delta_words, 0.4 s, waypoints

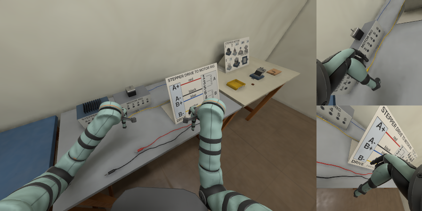R 167 450 338, 0 100 0, 4 0 100, 61, tips 13 -11 103, 13 89 104, 5 37 63. L -175 478 352, 0 100 -1, 14 -1 -99, 38, tips 13 -3 100, 13 -72 97, 5 -37 63. Base. Camera 598, 0 71 70, 100 0 0

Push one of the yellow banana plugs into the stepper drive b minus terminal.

R right 0 tipaway 0 close 1t500500500i500500500m500500500 L left 77 down 46 away 47 ccw 14 close 22t501483490i501512494m500500500
